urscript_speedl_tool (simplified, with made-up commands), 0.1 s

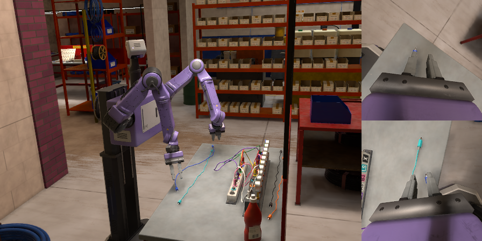R -53 786 1650, 13 82 -56, -99 11 -6, 27. L 191 786 2207, -2 84 55, 99 -6 13, 27. Base. Camera 859, -1 29 96, 100 5 0

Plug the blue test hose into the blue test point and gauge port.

right: speedl(in_tool([-0.027, 0.013, 0.028, 0.02, 0.20, -0.33]), a=5)
right: rq_move(181)
left: speedl(in_tool([-0.006, -0.029, 0.035, -0.03, 0.26, 0.16]), a=5)
left: rq_move(181)
set_base([0.000, 0.000, 0.00])
